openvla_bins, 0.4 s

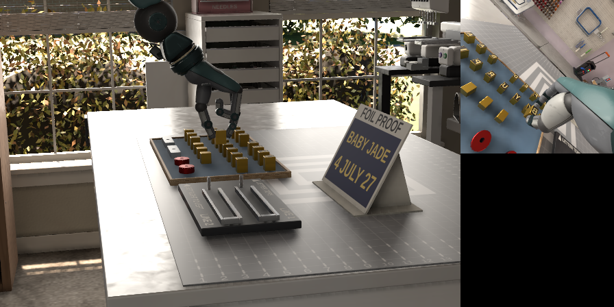R -18 -41 1427, 2 98 22, 98 -6 19, 7, tips 15 31 124, 15 61 125, 7 45 63. Base. Camera 348, -2 -98 -22

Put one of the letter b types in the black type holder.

128 128 128 128 128 128 0 128 128 128 128 128 128 128 128 128 32 128 127
